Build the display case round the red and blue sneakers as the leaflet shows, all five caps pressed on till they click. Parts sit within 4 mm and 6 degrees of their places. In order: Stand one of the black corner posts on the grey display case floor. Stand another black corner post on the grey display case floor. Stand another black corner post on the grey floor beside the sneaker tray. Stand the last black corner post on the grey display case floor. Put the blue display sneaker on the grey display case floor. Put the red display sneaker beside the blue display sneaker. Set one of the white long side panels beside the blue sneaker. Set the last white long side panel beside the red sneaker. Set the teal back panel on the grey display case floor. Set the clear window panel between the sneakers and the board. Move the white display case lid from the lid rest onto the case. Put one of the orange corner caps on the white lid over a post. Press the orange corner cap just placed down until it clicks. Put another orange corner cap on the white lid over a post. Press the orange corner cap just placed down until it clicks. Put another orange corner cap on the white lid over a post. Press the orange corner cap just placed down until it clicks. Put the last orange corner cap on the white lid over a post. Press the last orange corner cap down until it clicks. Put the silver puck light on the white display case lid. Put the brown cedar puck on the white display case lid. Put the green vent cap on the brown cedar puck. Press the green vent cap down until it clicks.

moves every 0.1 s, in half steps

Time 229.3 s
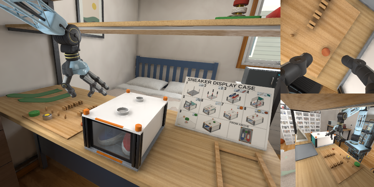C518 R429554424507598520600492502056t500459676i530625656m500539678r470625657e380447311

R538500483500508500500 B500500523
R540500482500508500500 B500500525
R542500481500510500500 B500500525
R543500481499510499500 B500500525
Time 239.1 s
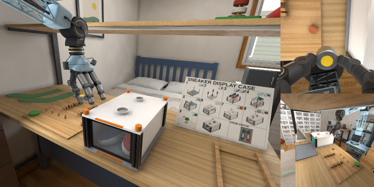C518 R439549404506600498586494449037t500468676i530598675m500528678r470594676e377447311

R600472452497488502500
R601476454497484499500
R599480455497480499500
R599482455499478498500
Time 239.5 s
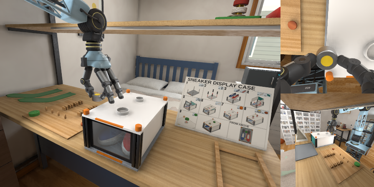C518 R459543394505600496591494458037t500468676i530598675m500528678r470594676e380447314

R601486454501476497500
R601490454501474497500
R589500458501476497500
R570512470501480497500
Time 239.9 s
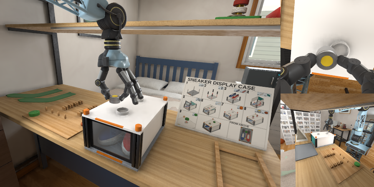C518 R479542385506600498597494475037t500468676i530598675m500528678r470594676e384448319

R545520478501486497500
R522526489
R503522498
R498510501
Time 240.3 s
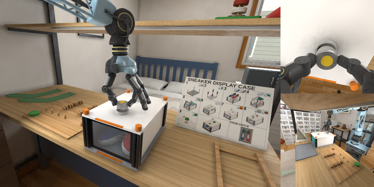C518 R485546382506600498598493481037t500468676i530598675m500528678r470594676e386449322

hold
hold
R501506502
R502512503
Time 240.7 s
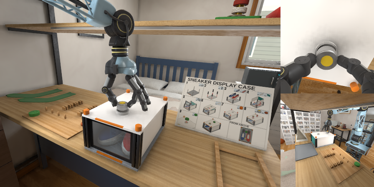C518 R485547382507600498598493481037t500468676i530598675m500528678r470594676e386449322

R501516502
R500512500
R500514500
R500516500
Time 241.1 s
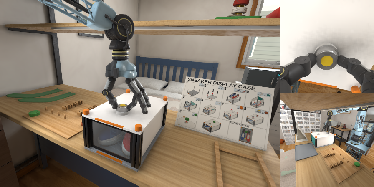C518 R485550382507600498598493481037t500468676i530598675m500528678r470594676e387449323

hold
hold
R500502500
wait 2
Rt500511498m500482495r500502499
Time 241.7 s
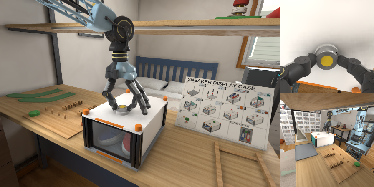C518 R485551382507600498598493481037t500468676i530598675m500528678r470594676e387449323

Rt500497504i500507496m500501503r500510495
Rt500467507i500515491m500532506r500517491
Rt500448503i500516490m500544505r500522487
Rt500447497i500516489m500548499r500516489
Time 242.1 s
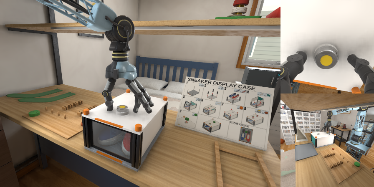C518 R485551382507600498598493481102t500436683i530612667m500561685r470613666e387449323

Rt500462493i500513490m500532495r500515489
Rt500478493i500510491m500523494
Rt500491496
Rt500496498i500503497
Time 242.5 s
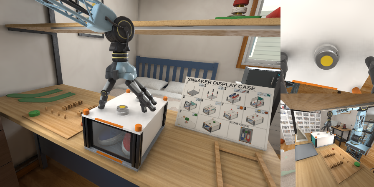C518 R485551382507600498598493481152t500408676i530623658m500589678r470624657e387450323

R500488500t500502499m500497499
R497466502t500506500m500492500
R480454514502494499500t500509500m500489500
R455462534503486501500t500510500m500489500
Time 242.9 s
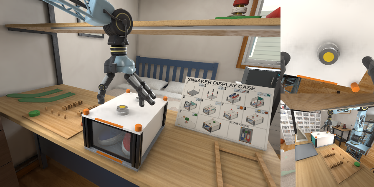C518 R482545384507600499598493483141t500416676i530625657m500580678r470624657e386449321

R429480552504478502500t500510500m500489500
R413496561504474502500t500508500m500489500
R405506564507470500500t500507500m500489500
R401510561508470502500t500506500m500489500
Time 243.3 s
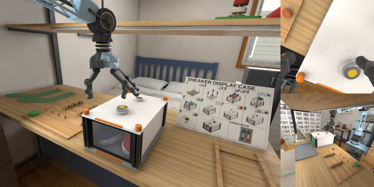C518 R467544395506600503600494499120t500424677i530625657m500568678r470624657e382448316

R399512558510470501500t500507499m500489499
R397516554510468501500t500508499m500489499
R396522553511468503500t500508499m500489500
R401530552511470503500t500509500m500489501
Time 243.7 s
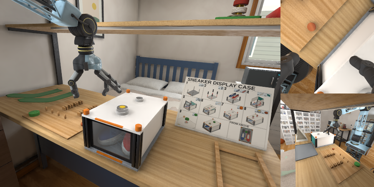C518 R444548409504599511597493523096t500434676i530625657m500554678r470624657e378447310

R408546548512474504500t500509500m500488496
R418562542510476505500t500510500m500488490
R439582534510484508500t500510500m500489486
R463600527507492508500t500510500m500490486
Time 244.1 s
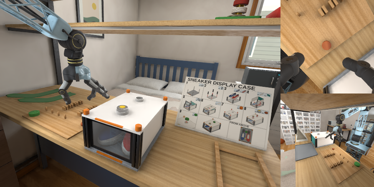C518 R430559417499598517593494537073t500442676i530625657m500539669r470624657e377447312

R488610514505500509500t500509499m500496492
R509612507502504508500t500510495m500496496
R521596499501508506500t500511490
R520572495500508504500t500511485
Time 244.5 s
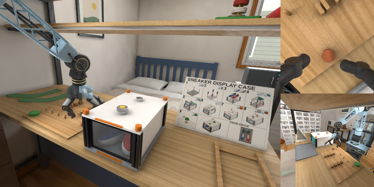C518 R430581419495598519593498536055t500455672i530625657m500533661r470624657e380449325

R516542495t500510487e503508533
Rt500503493
R500504500t500501496
R501498497500502500500t500500498
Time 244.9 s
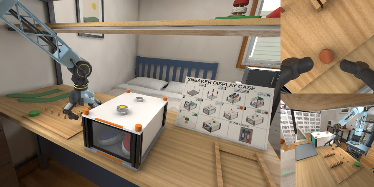C518 R431586418494598519594499534046t500463658i530625657m500533661r470624657e381450329

R502500499t500502499
Rt500500503i500499501m500496498r500499501
R500504500t500500501i500500501m500500499r500500499
R501520502m500499499r500500499
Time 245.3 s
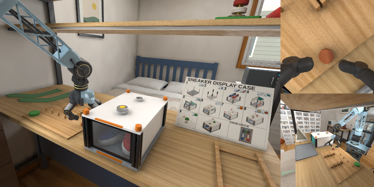C518 R431587418494598519594499533044t500464659i530625657m500531659r470623658e381450330

R501536502t500501499m500502501r500501499
R501540502
R500532500t500501499i500502498
R500516500
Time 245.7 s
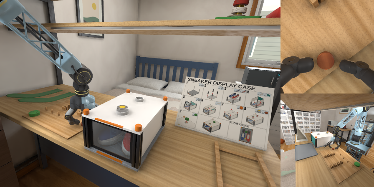C518 R432593419494598519594499533044t500464658i530623659m500532660r470625656e382452334

hold
R499500498
hold
hold
Rt500505500i500502498m500496500
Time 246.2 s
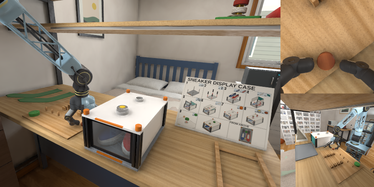C518 R432594419494598519594499533044t500465658i530623659m500532660r470625657e382452335

Rt500507500m500495500
Rm500495500
Rm500495500
Rt500503500m500495500
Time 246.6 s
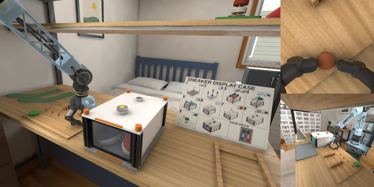C518 R432594419494598519594499533032t500471658i530622659m500526660r470625657e382452335

Rm500495500
Rt500503500m500495500
Rt500503500m500495500
Rt500504500m500495500
Rt500500499i500502498m500498499
Rt500502498i500499500m500495497r500495505
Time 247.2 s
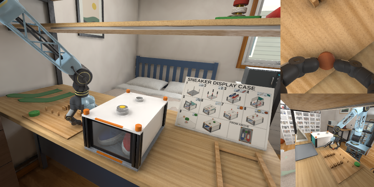C518 R432594419494598519594499533025t500473659i530622659m500521661r470625657e382452335

Ri500495504r500493506
Rt500504499i500494505m500494498r500493506
R500500500t500504499i500496503r500492506
Ri500497502r500492506
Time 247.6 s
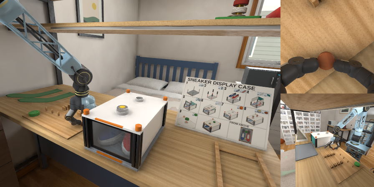C518 R432594419494598519594499533024t500473658i530614666m500521660r470618662e382452335

Rr500492506
Rr500492505
Ri500502499r500503498
Ri500502499r500504497
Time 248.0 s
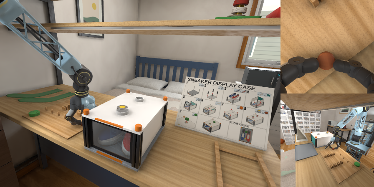C518 R432594419494598519594499533024t500473658i530608670m500521660r470609669e382452335

Rr500504497
Ri500501499r500504497
Rr500504497
hold
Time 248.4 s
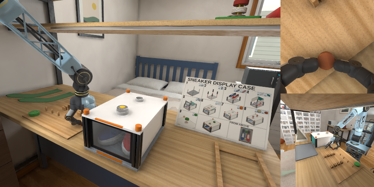C518 R432594419494598519594499533024t500473658i530608670m500521660r470615665e382452335

Ri500502499r500504497
hold
hold
hold
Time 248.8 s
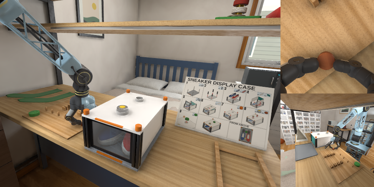C518 R432594419494598519594499533024t500473658i530609670m500521660r470619662e382452335

R500490500
R500478500
R499456503503496501500
R500436507504492500500
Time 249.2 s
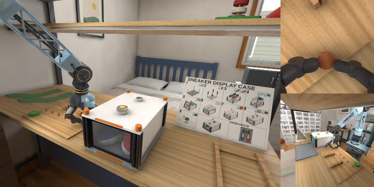C518 R432590419494598520594499534024t500473658i530609669m500521661r470619662e382451332

R504410514508484498500
R510394520512478497500
R517386520515476498500
R527386514516480500500
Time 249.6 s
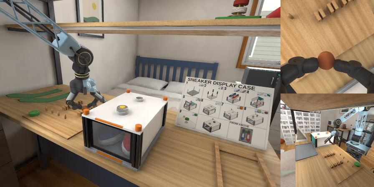C518 R433570422493596526589494546024t500473658i530609669m500521661r470619662e380448321

R541392506514492501500
R555402498514504503500
R571414486512516504500
R584426477510526505500
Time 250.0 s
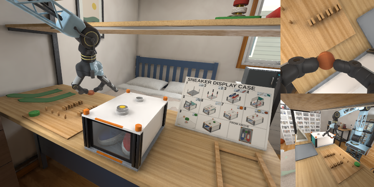C518 R444549422492593535589491545024t500473658i530609669m500521661r470619662e379447313

R596440470508534505500
R604456471506536506500
R612472473503536505500
R616484480502534503500
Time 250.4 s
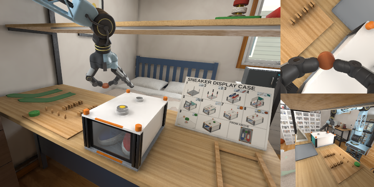C518 R464539416497591541597493522024t500473658i530609669m500521661r470619662e382448314

R615496490500528504500
R618508499498520504500
R617522509496512505500
R612532517495504503500
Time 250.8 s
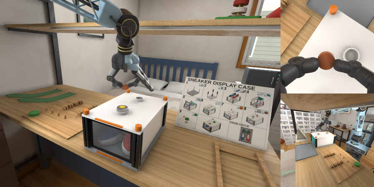C518 R488540415500592539600497507024t500473658i530609669m500521661r470619662e392451329

R592538517495500503500
R566544517497498502500
R534540510
R514532503
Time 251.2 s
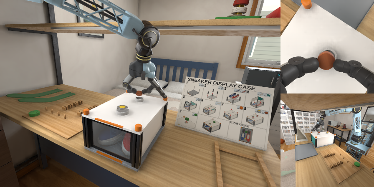C518 R503548417497593537600500508024t500473658i530609669m500521661r470619662e403458342

R502516499
hold
hold
hold
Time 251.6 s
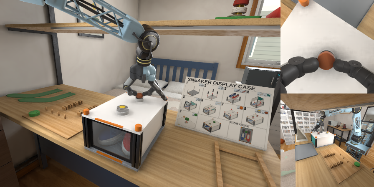C518 R503550417498593537600499507024t500473658i530609669m500521661r470619662e404458342

R500500500
R500504500
R500510500
R501516502
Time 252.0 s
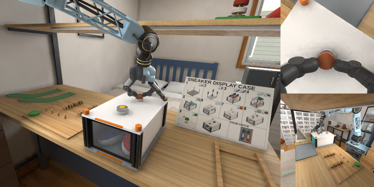C518 R503552417498593537600499507024t500473658i530609669m500521661r470619662e404458342

R501518502e500504512
R500514500
hold
Rt500502499i500501499r500502498
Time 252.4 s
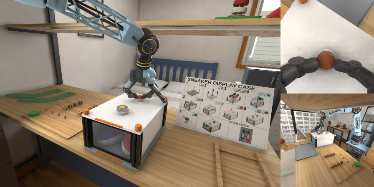C518 R503554417498593537600499507024t500473658i530609669m500521661r470619662e404459344

Rm500495498
Rr500503498
Ri500502499m500497499
Rt500501500i500500501m500499500r500500501
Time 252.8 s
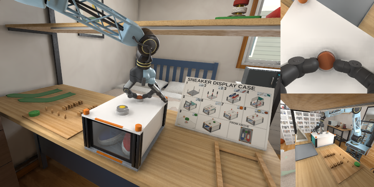C518 R503554417498593537600499507024t500473658i530611668m500521661r470622659e404459344

Rt500499500m500501500r500498502
hold
Rt500498500m500502500r500499501
hold
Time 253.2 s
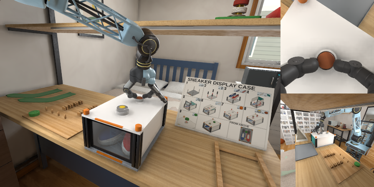C518 R503554417498593537600499507025t500473657i530608670m500521660r470621661e404459344

Rt500495501m500505501
Rt500491501i500505496m500511501r500501499
Rt500487502m500516500r500502498
Rt500487502i500513490m500514500r500503497
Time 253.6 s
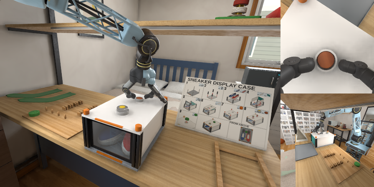C518 R503554417498593537600499507046t500464659i530608670m500533661r470620661e404459344

Rt500495500m500505499r500505496
Rt500502499i500511491m500499500
R500498500i500505496m500497500
R500486500i500505496
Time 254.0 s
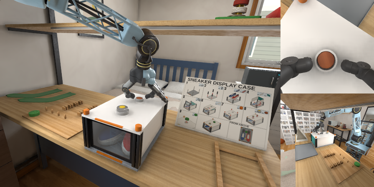C518 R503554417498593537600499507048t500463658i530617664m500534660r470624657e404459344

R500472500
R500468500i500505496
R500476500t500501500i500504496
R500488500
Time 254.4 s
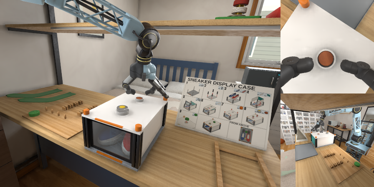C518 R503548417498593537600499507046t500464658i530621660m500534660r470625657e403458343

R500494500i500504497
Ri500503497
Ri500504496
Ri500502498
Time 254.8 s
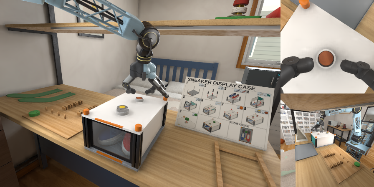C518 R503548417498593537600499507046t500464658i530624657m500534660r470625657e403458343

R486496504t500496505i500501499m500504505
R460488507499502498500t500492510m500508510
R428482513501502497500t500491514m500510515
R402482515501504497500t500491513m500505511
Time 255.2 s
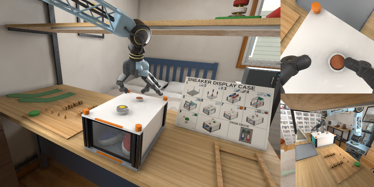C518 R493546419500593538600498506064t500456669i530625657m500544673r470625657e398455339

R389492517t500495509m500505508
R382500517499502498500
R382508517499502498500m500502502
R382512517
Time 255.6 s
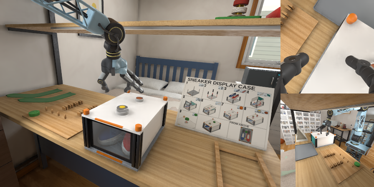C518 R473546423502593538600496504072t500451676i530625657m500547678r470625657e386450326

R384516516500502500500
R385520515500502500500t500500499
R383522514t500499500
R383526514500502500500t500499500
